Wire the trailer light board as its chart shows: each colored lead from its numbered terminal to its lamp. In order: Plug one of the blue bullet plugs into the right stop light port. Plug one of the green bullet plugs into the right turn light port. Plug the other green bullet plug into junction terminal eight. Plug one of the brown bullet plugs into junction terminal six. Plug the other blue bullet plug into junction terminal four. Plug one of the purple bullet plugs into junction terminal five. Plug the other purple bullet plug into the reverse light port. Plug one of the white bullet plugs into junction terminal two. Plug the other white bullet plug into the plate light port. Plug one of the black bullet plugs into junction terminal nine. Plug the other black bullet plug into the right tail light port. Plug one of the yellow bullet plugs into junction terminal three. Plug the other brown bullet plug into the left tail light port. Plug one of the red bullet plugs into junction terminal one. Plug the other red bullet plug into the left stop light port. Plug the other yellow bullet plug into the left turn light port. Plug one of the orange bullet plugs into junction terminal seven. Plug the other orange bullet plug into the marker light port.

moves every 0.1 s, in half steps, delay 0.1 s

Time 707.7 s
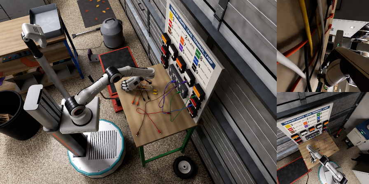C558 R442885517424550542451500413008t521546677i522588678m509562606r486557594l470556585e436786473

Rt501504500i501495500
Rt501505500i501494500
Rt501505500i501494500
Rt500505500i501492500
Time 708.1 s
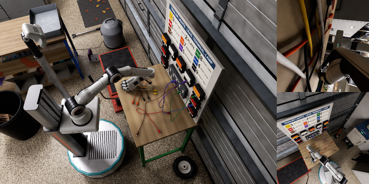C558 R442885517424550542451500413001t521551677i522585679m509562606r486557594l470556585e436786473

Rt500501499i501494499
Rt501507498i502490497m500500498r500500499l500500499
Rt502515495i503483494m500499495r500500496l501500496
Rt502522492i504477491
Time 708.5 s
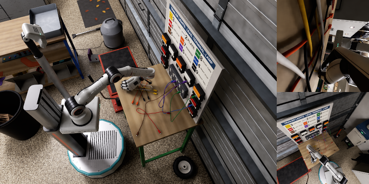C558 R442885517424550542452500413000t521553677i522583679m509562605r486557593l470556584e436787473

Rm500500495r500500496l501501496
Rt502521493i504476491m500500495r500500496l501501496
Rr500500496
Rm500500496r500501496l500501497
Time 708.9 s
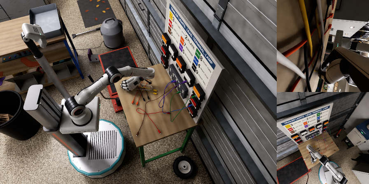C558 R442885517424550542452499413000t521554676i522582679m509562598r486557587l470557579e436787473

Rm500500496r500501496l500501497
hold
Rm500500496r499501496l500501497
Rm500500496l500501497
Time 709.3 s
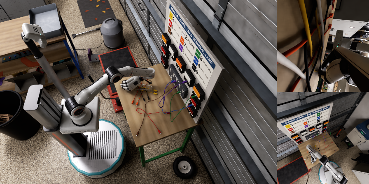C558 R442885517424550542452499413000t521554676i522582679m509562594r486558583l470558575e436787473

hold
Rm500501497r500502498l500501499
hold
hold
R499484498
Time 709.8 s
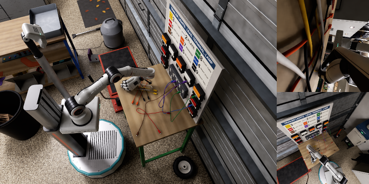C558 R442885517424550542452499413000t521554676i522582679m509564590r486560580l469559573e436787473

R502464499502502499500
R505440497502504499500t503518494i504479493r499502499
R511426495500508500500t502516495i503482494m500501499l500500499
R519412493501514502500t503518494i504480493
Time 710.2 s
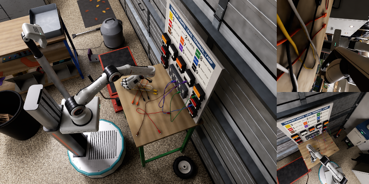C558 R443876517426551544449500414000t521554677i523582679m509564589r486561579l469559572e435781471

R522400491502522504500t502520493i503478492
R523396489504528505500t503521492i504477491l501500500
R523396489505534506500
R523398489506536508500
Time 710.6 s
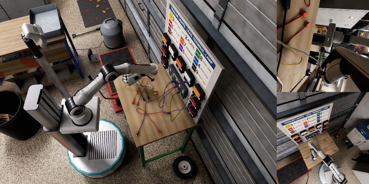C558 R449855517435549557434501425000t521554676i524582679m509565589r485562579l468559572e433768463

R521400488506536508500
R520402486508534507500
R520398486508534507500
R521396483510532506500
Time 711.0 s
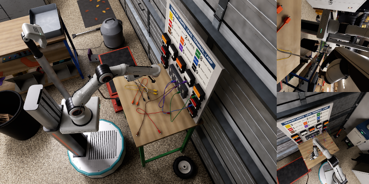C558 R455833516451545575416501445000t521554676i524582679m509565589r485562579l469560572e428755452

R520396481512530507500
R518402482517530507500
R517406481520530508500
R515410480524530508500
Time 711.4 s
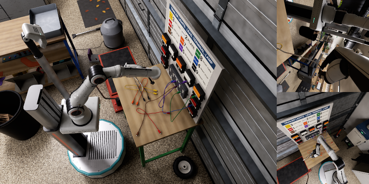C558 R461810513470536588406501467000t521554676i524582679m509565589r485562579l469560572e420744442

R515414480526530508500
R513418480528528507500t504521493
R511420481527526505500
R512422483528526502500
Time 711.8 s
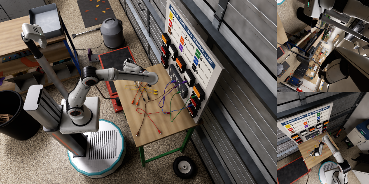C558 R466791510489518598401500489000t522554676i524582679m509565589r485562579l469560572e412737434

R512424483530528501500
R512424483529526500500
R513422485529526500500
R514422487530526497500t504520493i502480492
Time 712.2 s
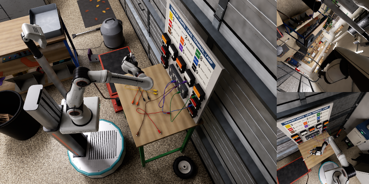C558 R470773507509498600400501509000t522554677i524581679m509565589r485562579l469560572e402731429

R513418485530526494500t504522492i502478491
R515414484528524493500
R517408485528524493500
R517406485527522491500i503478492
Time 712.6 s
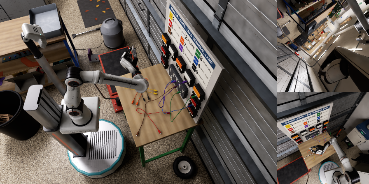C558 R475754503528477593404500529000t522554677i523581678m509565589r485562579l469560572e392727426

R519406484524518490500
R519410484519516493500t504519494i503481493
R517418485513512496500t504521493i504479492
R512430488509508496500t504522493i504478492
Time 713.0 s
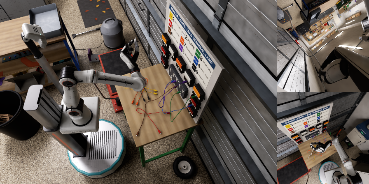C558 R480733500538462584409500541000t523554677i522582679m509565589r485562579l469560572e385725425

R513440489507504497500t502519494i503481493
R511450490505502497500t502517495i502482494
R507462492504502498500t502514495i502485495
R502476495t501510497i501489497
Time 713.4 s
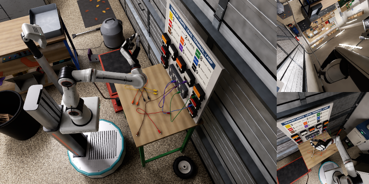C558 R483721498540458582410500543000t523554677i522582679m509565589r485562579l469560572e384725425

hold
hold
Ri502488496
hold
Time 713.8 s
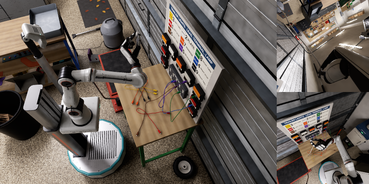C558 R483719497540458581410500544000t523553677i522582679m509564589r485562579l469560572e384725425

hold
hold
hold
hold
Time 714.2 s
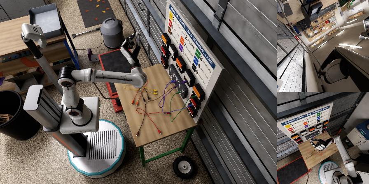C558 R483719497540457581410500544000t523553677i522582679m509564589r485562579l469560572e384725425

hold
hold
hold
hold
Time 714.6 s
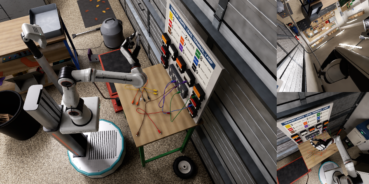C558 R483719497540457581410500544000t523553677i522582679m509564589r485562579l469560572e384725425

hold
hold
hold
hold
